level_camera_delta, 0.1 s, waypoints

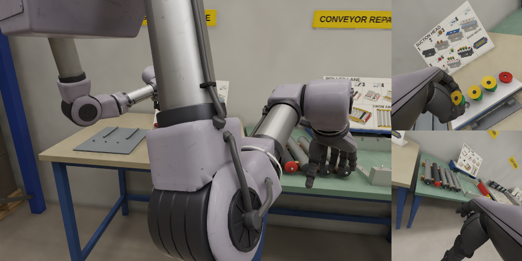R 301 278 495, 0 100 0, 71 0 71, 96, tips 15 -12 123, 26 105 124, 5 106 125, -16 106 122, -40 102 103. L -134 309 1047, 2 100 0, -12 0 -99, 21, tips 14 -29 124, 22 -66 125, 5 -64 125, -12 -42 56, -28 -40 51. Base. Camera 444, 1 33 94, 100 -2 0

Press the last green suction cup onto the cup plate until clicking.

R500500500t500500500i500500500m500500500r500500500l500500500 L500510500500500498486t504464484i498518493m500519491r500500500l500500501 B500500500
